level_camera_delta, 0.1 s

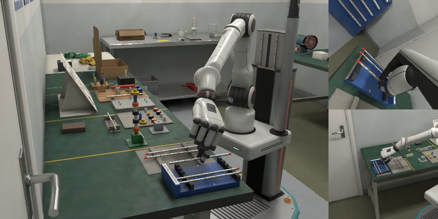R 132 525 1029, -30 93 -21, 23 -14 -96, 0, tips 21 54 176, 23 78 178, 9 64 89, -15 61 79, -31 60 72. Base. Camera 600, 0 33 94, 100 0 0

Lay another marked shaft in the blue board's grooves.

R512508478496499499500t501509497i501491497m500499500r500501500l501500500 B500500500
